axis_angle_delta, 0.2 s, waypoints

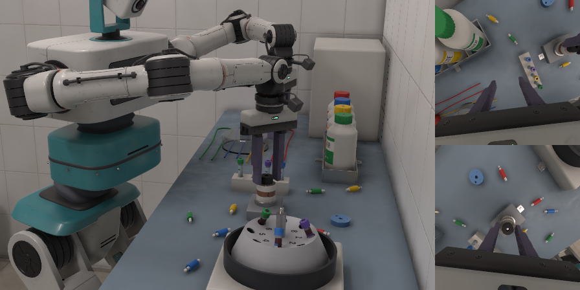R 428 119 94, 0 0 -100, -53 -85 0, 44. L 358 335 142, 0 0 -100, 0 -100 0, 64. Base. Camera 960 -1063 589, -47 83 -31, 87 49 1

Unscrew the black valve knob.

right position: 0.0 0.0 0.0; rotation: 0.00 0.00 -1.00 28.0
left position: 0.0 0.0 0.0; rotation: -0.75 0.66 0.03 0.1
base: 0.0 0.0 0.0
